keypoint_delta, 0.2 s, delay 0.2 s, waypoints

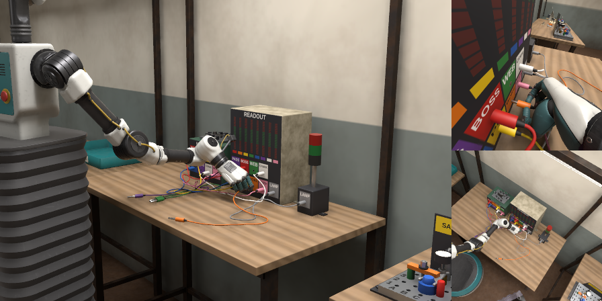R 80 553 1859, 39 88 29, 60 0 -80, 2, tips 17 34 106, 18 57 108, 7 46 63, -10 43 56, -22 42 51. Base. Camera 1435, 0 21 98, 100 0 0

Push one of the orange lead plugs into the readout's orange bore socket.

R503502507514493504508493511t503519488i505482488m500500500r500500500l500500500 B500500500
